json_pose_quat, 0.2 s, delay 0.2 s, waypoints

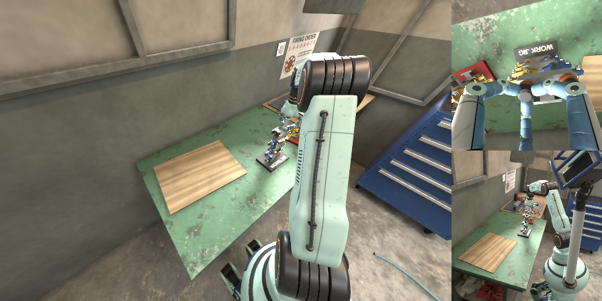R 338 -458 225, -3 -3 -100, 64 77 -4, 19, tips 0 -19 132, 15 8 131, -15 7 131. Base. Head -37 47. Camera 38 162 709, 55 -42 -73, -61 -80 0
{"arm": {"position": [0.338, -0.458, 0.225], "rotation": [0.007, -0.342, -0.939, 0.020], "gripper": 0.019, "thumb": [0.000, -0.019, 0.132], "index": [0.015, 0.008, 0.131], "middle": [-0.015, 0.007, 0.131]}, "base": [0.000, 0.000, 0.000], "head": [-0.652, 0.815]}

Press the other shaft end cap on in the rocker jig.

{"arm": {"position": [0.338, -0.458, 0.228], "gripper": 0.006, "thumb": [0.000, -0.013, 0.129], "index": [0.008, 0.003, 0.127], "middle": [-0.008, 0.003, 0.127]}}
